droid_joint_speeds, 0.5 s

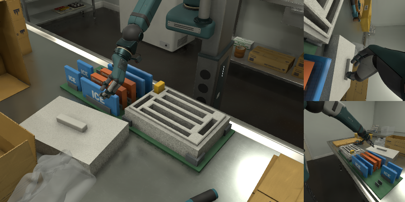R joints -92 60 65 1 -57, 53 795 157, 49 47 -73, -70 72 0, 31, tips 15 24 124, 21 70 126, 4 70 125. Torso joints 732. Base. Camera -517 1424 745, 40 -69 -60, -86 -52 2

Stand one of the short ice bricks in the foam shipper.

[0.01, 0.00, 0.00, 0.00, 0.00, 0.67, 0.000, 0.000, 0.000, 0.000, 0.000, 0.000, 0.000, 0.000, 0.000, 0.000, -0.275, 0.044, -0.646]
